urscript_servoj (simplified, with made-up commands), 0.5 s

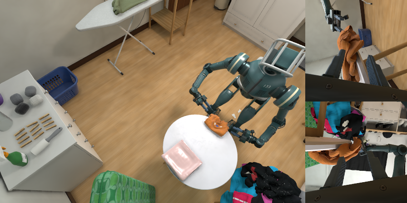R joints -4 38 -9 102 111 -72 -104, 358 -152 720, 6 97 -25, -95 -1 -31, 43. L joints -10 20 1 105 97 -77 -17, 357 122 712, 17 -96 -21, 39 26 -88, 44. Torso joints 261. Base. Camera 1215 -14 2134, -34 -33 -88, -73 68 2
right: servoj([-0.0739, 0.6574, -0.1579, 1.7766, 1.9433, -1.2645, -1.8155])
right: rq_move(155)
left: servoj([-0.1700, 0.3560, 0.0223, 1.8396, 1.6917, -1.3444, -0.3018])
left: rq_move(154)
set_torso([0.261])
set_base([0.000, 0.000, 0.0000])

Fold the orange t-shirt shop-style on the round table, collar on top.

right: servoj([-0.0846, 0.6733, -0.2014, 1.7557, 2.0130, -1.2205, -1.5131])
left: servoj([-0.1996, 0.3260, 0.0353, 1.8295, 1.7059, -1.3348, -0.4498])
left: rq_move(161)
